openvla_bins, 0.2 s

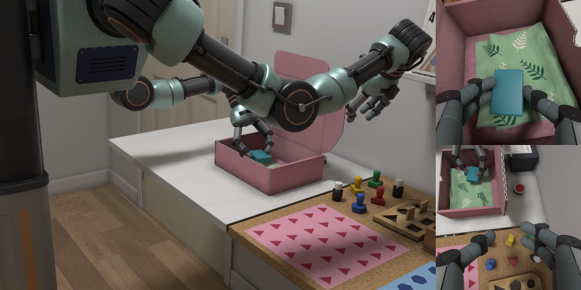R 346 -75 1213, -21 60 77, 86 -26 44, 34, tips 0 -26 146, 12 25 146, -12 25 147. L 115 20 1428, 33 92 -22, -91 24 -35, 37, tips 0 27 145, 12 -24 146, -12 -29 146. Base. Camera 561, 3 -94 -35

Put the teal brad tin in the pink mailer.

128 128 128 128 128 128 69 128 128 128 128 128 128 128 128 128 129 137 130 128 128 128 45 128 128 128 128 128 128 128 128 128 128 128 128
